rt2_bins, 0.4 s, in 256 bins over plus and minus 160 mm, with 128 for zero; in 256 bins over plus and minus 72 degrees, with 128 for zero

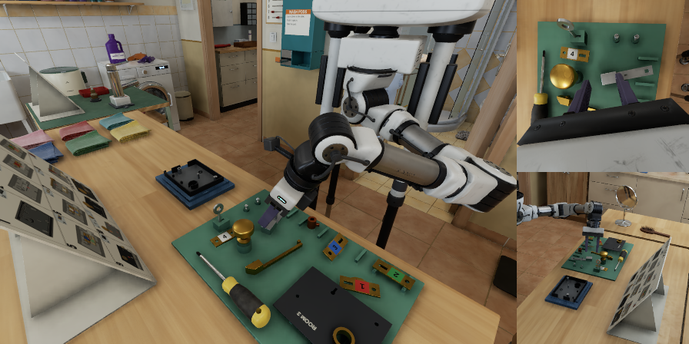R 684 -53 67, 3 -46 -89, -100 -7 0, 45. Base. Camera 1050 165 435, -70 -48 -52, -56 83 -1

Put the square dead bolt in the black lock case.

0 122 123 111 128 128 127 151 128 128 128
